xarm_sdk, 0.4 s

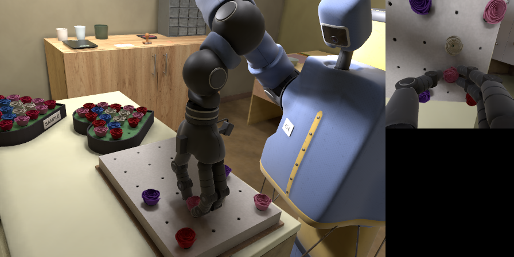R 577 262 849, 0 2 -100, -35 93 2, 27, tips 0 -26 177, 15 24 178, -15 24 178. Base. Camera 750 730 1256, -28 -85 -44, -96 28 8
arm.set_servo_cartesian([576.7, 261.6, 849.2, 178.6, 0.3, -159.3])
arm.set_gripper_position(153)
arm.move_thumb(0.0, -25.6, 176.8)
arm.move_index(15.2, 24.2, 177.9)
arm.move_middle(-15.2, 24.5, 178.2)
base.move(0.0, 0.0, 0.0)

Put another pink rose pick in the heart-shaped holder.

arm.set_servo_cartesian([577.8, 259.4, 882.8, 178.6, 0.3, -159.3])
arm.set_gripper_position(72)
arm.move_thumb(0.0, -16.7, 174.1)
arm.move_index(15.2, 19.3, 176.4)
arm.move_middle(-15.2, 18.0, 176.1)
